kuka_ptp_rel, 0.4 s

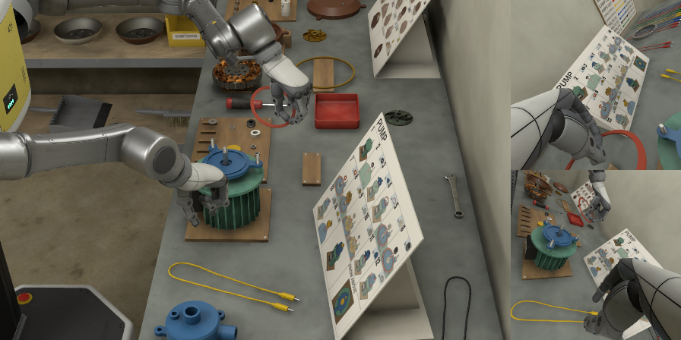R joints 90 91 -100 125 91 -32 8, 576 -326 226, 0 0 -100, 72 70 0, 14, tips 15 29 134, 16 72 135, 7 47 80, -11 43 72. L joints 72 38 -64 95 57 -64 40, 735 23 213, 1 0 -100, -84 55 -1, 0, tips 18 -43 122, 19 -57 124, 7 -48 68, -11 -46 61. Torso joints 723. Base. Camera 782 -1569 1246, -7 80 -59, 100 5 -4

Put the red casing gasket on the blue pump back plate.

R: PTP_REL {A1 0.01, A2 -0.02, A3 0.00, A4 0.02, A5 -0.07, A6 -0.01, A7 0.08}
R: GRIP(13.7)
L: PTP_REL {A1 -0.30, A2 -3.36, A3 -0.87, A4 9.10, A5 -3.21, A6 -3.42, A7 4.97}
L: SET_thumb({thumb_x -1.2, thumb_y 0.7, thumb_z 0.3})
L: SET_ring({ring_x 0.0, ring_y -1.3, ring_z -0.9})
